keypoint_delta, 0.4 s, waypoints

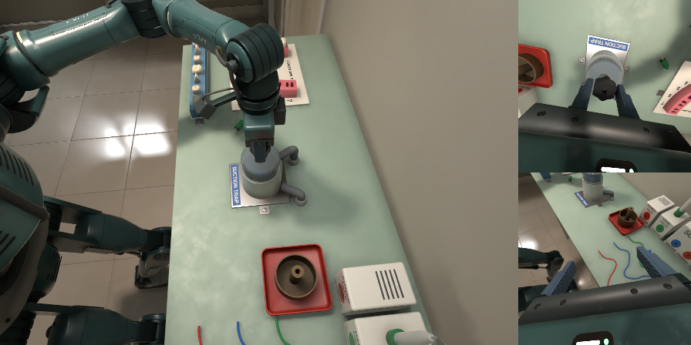R -170 447 -66, 43 60 67, 90 -28 -32, 110. L -11 459 335, 0 100 0, -5 0 100, 41. Base. Camera 609, -2 86 51, 100 2 0

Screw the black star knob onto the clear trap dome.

R501500500 L501502501549500501451501502 B500500500
